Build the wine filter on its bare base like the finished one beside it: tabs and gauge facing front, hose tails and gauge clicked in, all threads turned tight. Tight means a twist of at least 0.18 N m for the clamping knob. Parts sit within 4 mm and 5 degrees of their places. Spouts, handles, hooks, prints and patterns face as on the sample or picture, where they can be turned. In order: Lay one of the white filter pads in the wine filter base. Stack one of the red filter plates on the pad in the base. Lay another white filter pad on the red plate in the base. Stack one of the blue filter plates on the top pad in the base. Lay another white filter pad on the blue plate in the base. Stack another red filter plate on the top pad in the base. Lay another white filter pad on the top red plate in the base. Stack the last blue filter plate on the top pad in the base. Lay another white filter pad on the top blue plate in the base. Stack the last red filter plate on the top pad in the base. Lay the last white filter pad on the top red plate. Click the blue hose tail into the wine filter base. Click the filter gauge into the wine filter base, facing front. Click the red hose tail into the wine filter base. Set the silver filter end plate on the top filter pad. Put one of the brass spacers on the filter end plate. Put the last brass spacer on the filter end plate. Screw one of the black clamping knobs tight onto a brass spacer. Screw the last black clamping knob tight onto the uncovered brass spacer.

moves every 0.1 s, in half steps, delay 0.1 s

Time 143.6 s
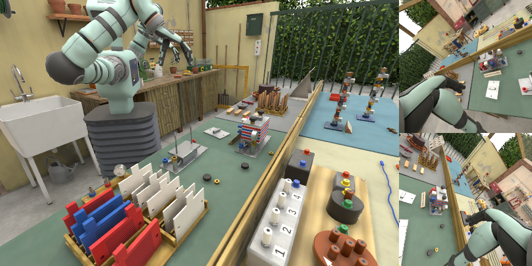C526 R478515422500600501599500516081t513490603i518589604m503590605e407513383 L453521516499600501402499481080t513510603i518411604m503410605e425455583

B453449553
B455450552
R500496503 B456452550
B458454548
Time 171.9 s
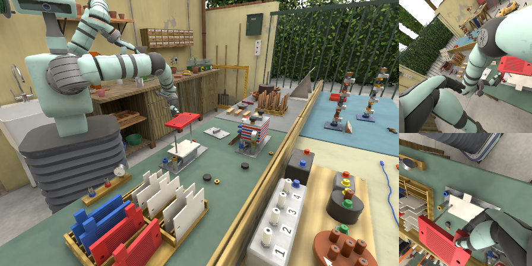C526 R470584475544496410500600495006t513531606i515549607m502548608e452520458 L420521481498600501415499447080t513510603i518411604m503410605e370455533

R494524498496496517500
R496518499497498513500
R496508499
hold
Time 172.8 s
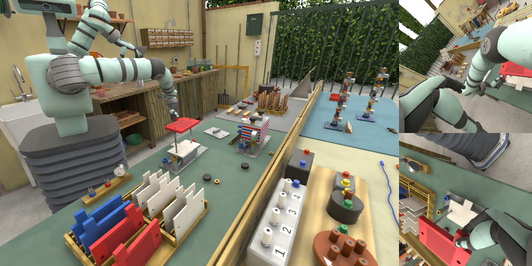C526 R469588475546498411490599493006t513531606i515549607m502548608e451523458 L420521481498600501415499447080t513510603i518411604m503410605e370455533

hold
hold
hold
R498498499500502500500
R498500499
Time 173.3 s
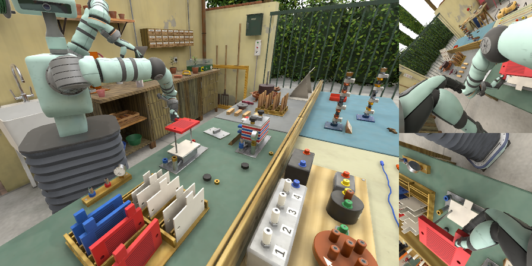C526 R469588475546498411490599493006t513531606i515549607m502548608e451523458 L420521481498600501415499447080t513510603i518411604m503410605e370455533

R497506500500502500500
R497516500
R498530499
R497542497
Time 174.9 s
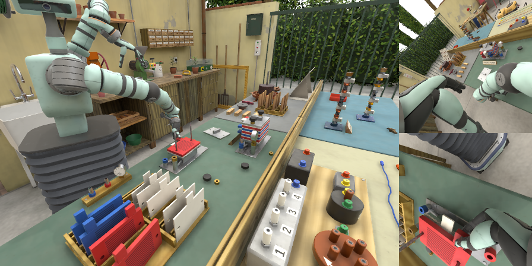C526 R469617475545501410488599495007t513528606i515548607m503547607e442548461 L420521481498600501415499447080t513510603i518411604m503410605e370455533

R492498504t500502499i499504500m500503500
R488498505t501501499i499504500m500504500
R482496509503498500500t500499499i499503500m500503500
R477494512t500496499i500504499m500505499
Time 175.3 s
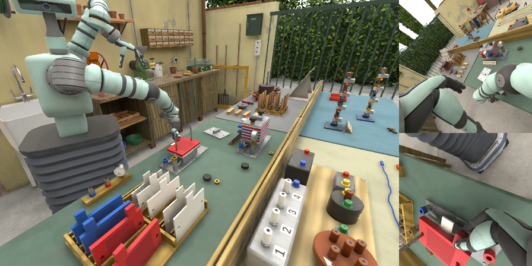C526 R467617476545501411488599495011t513528606i514552607m502551608e441548462 L420521481498600501415499447080t513510603i518411604m503410605e370455533

R476496513504496498500t500493499i502507499m501507498
R469496518506496500500t500490499i502509499m501510498
R465496520507496501500i502506500m501507499
R463492513511498509500t500496500i502503500
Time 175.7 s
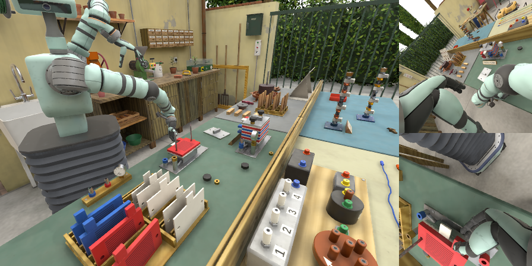C526 R461617480547504412488599498026t513520605i516560606m503559606e440547463 L419521481498600501415499447080t513510603i518411604m503410605e370455533

R465486502513498522500m500501500
R474478481517500530500
R484472463517502533500e569474430
R489466448516504534500
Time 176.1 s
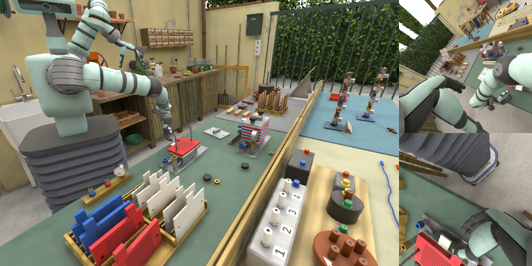C526 R455615480547519414475596507031t513518605i518561606m503561606e447542458 L419521481498600501415499447080t513510603i518411604m503410605e370455533

R492464438516504534500
R497464429516504534500
R498464422517506533500
R498462415517506533500
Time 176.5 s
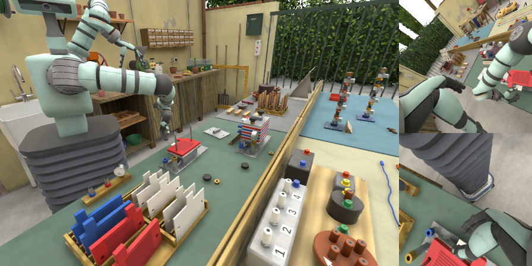C526 R453608465536544418449583522031t513518605i518561606m503561606e464536431 L420521481498600501415499447080t513510603i518411604m503410605e370455533

R501462409518504534500
R503462400520504532500
R502460395521504531500
R502460392521504528500
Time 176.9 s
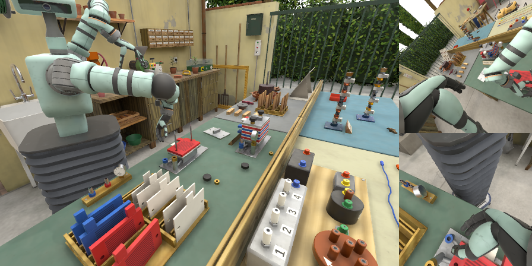C526 R453600445521563426432564535031t513518605i518561606m503561606e467531400 L420521481498600501415499447080t513510603i518411604m503410605e370455533

R502462389522504527500
R500464388525502523500
R499466387524500521500
R498468388524498521500
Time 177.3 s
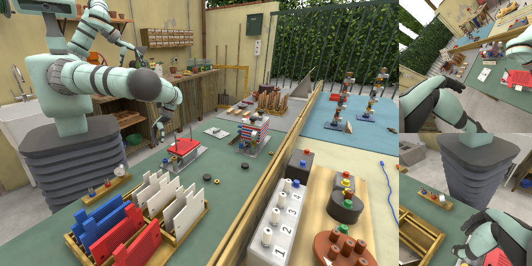C526 R453593421507579440422542546031t513518605i518561606m503561606e457520370 L420521480498600501415499447080t513510603i518411604m503410605e370455533

R498472388526496519500
R499476387528494516500
R498480388530494515500
R495490394528494516500
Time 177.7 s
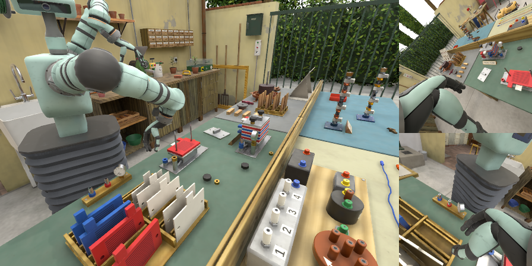C526 R453589400498590456417523551031t513518605i518561606m503561606e443510355 L420521480498600501415499447080t513510603i518411604m503410605e370455533

R495502407526492516500
R496512439520494514500
R498516472512496510500
R498512490
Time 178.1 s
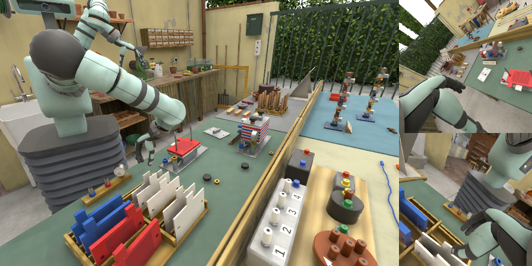C526 R452590381489596475413503550031t513518605i518561606m503561606e433503349 L420521480498600501415499447080t513510603i518411604m503410605e370455533

hold
hold
hold
R497496500
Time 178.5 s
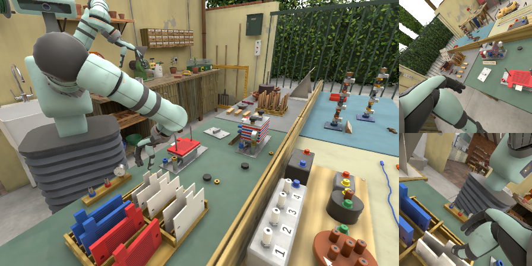C526 R452592380487597477413500549031t513518605i518561606m503561606e434504349 L420521481498600501415499447080t513510603i518411604m503410605e370455533

hold
R499496502
R499496504
hold
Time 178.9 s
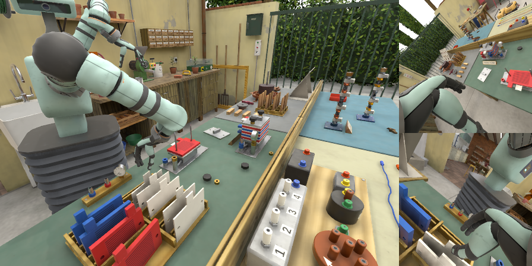C526 R452591380487596477413500549031t513518605i518561606m503561606e434504349 L420521480498600501415499447080t513510603i518411604m503410605e370455533

hold
hold
R496510502t500506500i500493500m500494500
R494524500502500501500
R496530499t500506500i500493500m500494500
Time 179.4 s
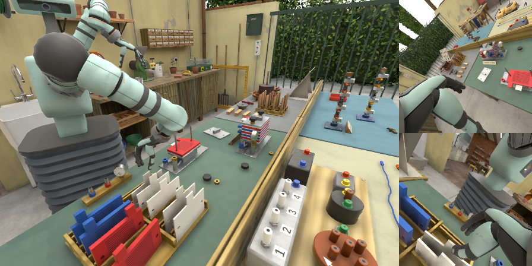C526 R452593380488597477413500549029t513519605i518560606m503560606e434505349 L420521481498600501415499447080t513510603i518411604m503410605e370455533

R497532500i500497499
R497530503t501511497i500491497m500495498
R496522502t500502500i500498500m500497500
R497510500t501509497i500494498m500496498
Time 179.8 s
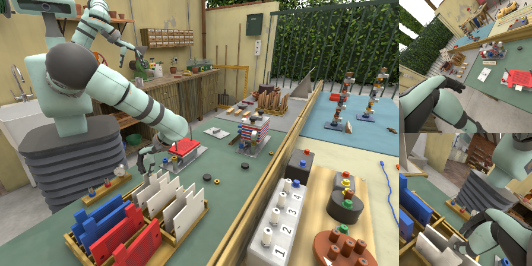C526 R452601380486597478413499549010t513528604i518550604m503553605e438510350 L420521480498600501415499447080t513510603i518411604m503410605e370455533

R497502500t502517493i499489496m500494498
Rt499498501i500502501m500500501
R497496500t499493502m500502501
Rt499491503i501506502
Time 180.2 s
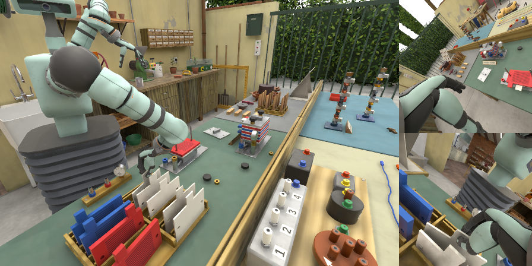C526 R452602380487597478413499549001t514534602i517547604m503549604e438510350 L420521481498600501415499447080t513510603i518411604m503410605e370455533

Rt501504500i500496500m500495500
hold
hold
Rt500503500
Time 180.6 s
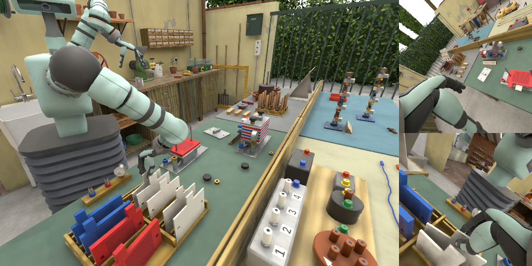C526 R452602380487597478413499549004t513531604i518548605m503548605e438510350 L420521480498600501415499447080t513510603i518411604m503410605e370455533

Rt500504500i500498500
Rt500506500i500496500m501498500
Rt500508498i501495499m501497499
Rt499509497i500494498m501496499
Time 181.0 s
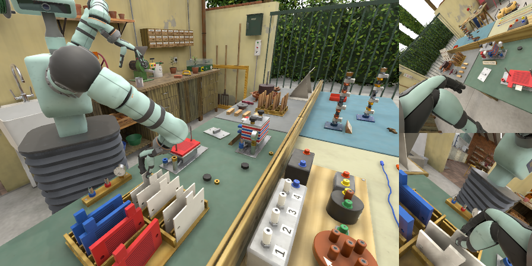C526 R452602380487597478413499549001t514533605i518547606m503547606e438510350 L420521481498600501415499447080t513510603i518411604m503410605e370455533

Rt499509496i500493497m500496498
Rt499509495m500495498
hold
hold
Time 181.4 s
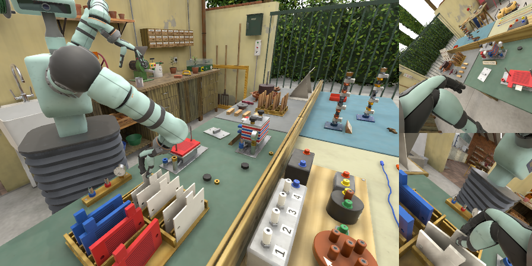C526 R452602380487597478413499549000t513534605i519546606m504546606e438510350 L420521480498600501415499447080t513510603i518411604m503410605e370455533

hold
R497480500
R497458503498502499500
R497432510495504493500
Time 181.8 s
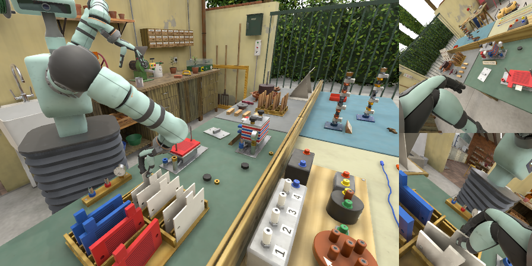C526 R452599380487597477413500549000t513533604i519545605m504545606e436508350 L420521480498600501415499447080t513510603i518411604m503410605e370455533

R495414522490504487500
R493412546486510480500
R493416570484516479500
R496422583483518480500
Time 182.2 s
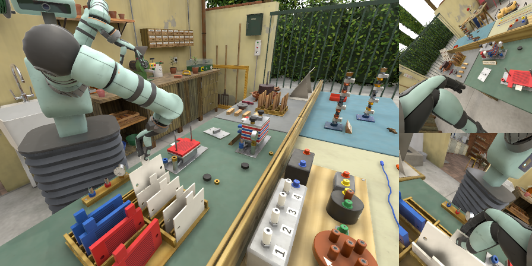C526 R452584385495596471416512552000t513533604i519545605m504545606e430500348 L420521480498600501415499447080t513510603i518411604m503410605e370455533

R498428590480520483500
R499434594480522486500
R498440595480522486500
R499446601477520483500e580528560
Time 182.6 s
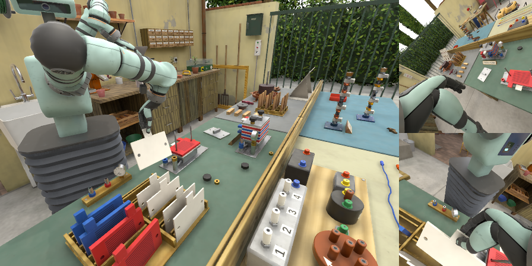C526 R452566407503589455429534561000t513533604i519545605m504545606e439503353 L420521481498600501415499447080t513510603i518411604m503410605e370455533

R500452605473518482500
R501460608470514480500
R504474610467510477500
R508496609460502469500
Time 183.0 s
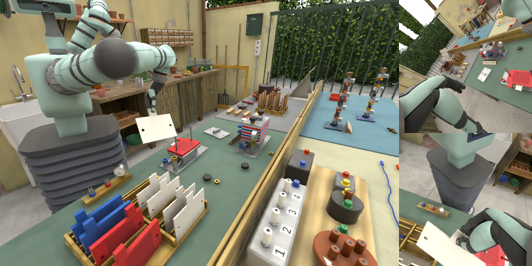C526 R453557426508578438441554560000t513533604i519545605m504545606e455507369 L420521480498600501415499447080t513510603i518411604m503410605e370455533

R509520601456492463500
R507542585458484457500
R510560566461476454500
R513576550463470453500
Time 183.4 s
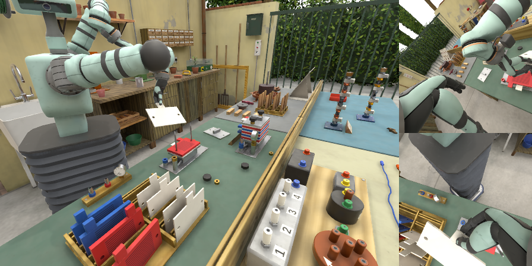C526 R456562449532545417461587531000t513533604i519545605m504545606e467508414 L420521481498600501415499447080t513510603i518411604m503410605e370455533

R513588540466468453500e478518641
R517592538469468456500e464526639
R519586542474472460500e453532628
R515558541482480472500e456532596
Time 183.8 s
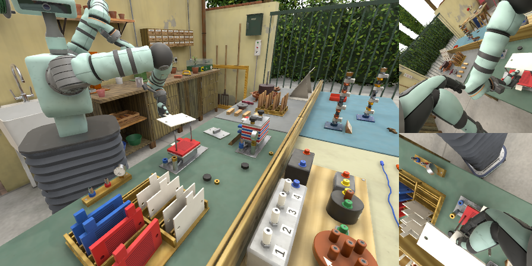C526 R461580459560506420491600500000t513533604i519545605m504545606e460513445 L420521481498600501415499447080t513510603i518411604m503410605e370455533

R509526533492490485500
R504510517497496495500
hold
hold
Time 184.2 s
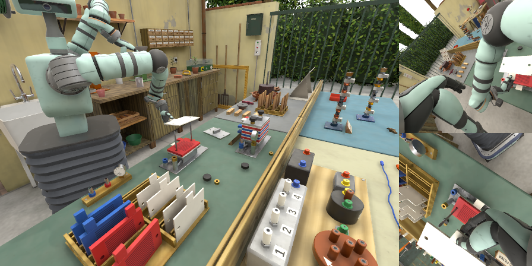C526 R463585466565493424503600493000t513533604i519545605m504545606e455516452 L419521481498600501415499447080t513510603i518411604m503410605e370455533

hold
hold
hold
hold
